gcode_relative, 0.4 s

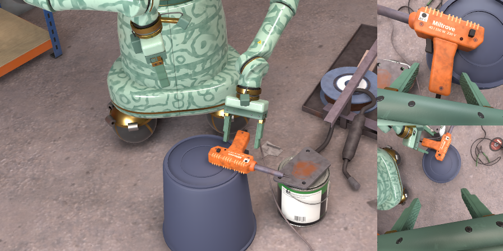R 571 -15 605, -12 13 -98, 99 11 -10, 80. L 487 173 286, 41 -20 -89, -45 -89 -1, 80. Camera 1796 60 1443, -77 -2 -64, 5 100 -8

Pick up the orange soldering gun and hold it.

T2 G91 G1 X0.6 Y-0.4 Z-0.9 A-0.1 B0.1 C-0.1 S35.0
